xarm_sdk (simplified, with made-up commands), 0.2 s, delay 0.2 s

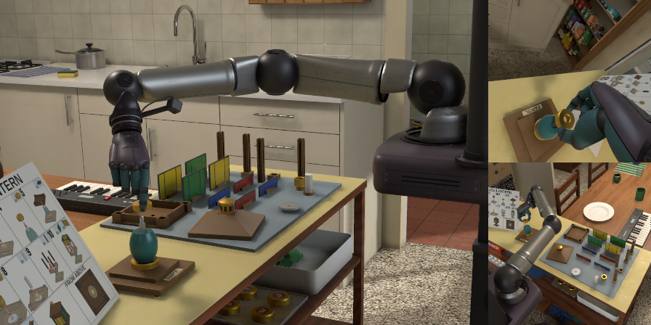R 541 376 1022, -1 0 -100, -63 77 1, 19, tips 15 23 124, 15 70 125, 7 45 63, -10 43 56, -22 42 51. Base. Camera -281 1506 1460, 45 -86 -26, -89 -46 -3
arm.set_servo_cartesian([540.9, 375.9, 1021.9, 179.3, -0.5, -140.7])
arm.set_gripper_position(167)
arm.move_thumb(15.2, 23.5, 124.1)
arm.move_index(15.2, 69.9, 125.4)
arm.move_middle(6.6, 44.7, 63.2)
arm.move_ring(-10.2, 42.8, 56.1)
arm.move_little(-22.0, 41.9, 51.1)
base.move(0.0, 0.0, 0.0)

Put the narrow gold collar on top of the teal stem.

arm.set_servo_cartesian([541.4, 380.5, 1019.0, 179.4, -0.3, -140.5])
arm.set_gripper_position(34)
arm.move_thumb(16.0, 33.3, 121.5)
arm.move_index(16.9, 59.1, 122.8)
arm.move_middle(6.6, 44.8, 63.2)
arm.move_ring(-10.7, 42.3, 56.5)
arm.move_little(-21.6, 41.9, 51.2)
base.move(-0.2, -0.2, 0.0)
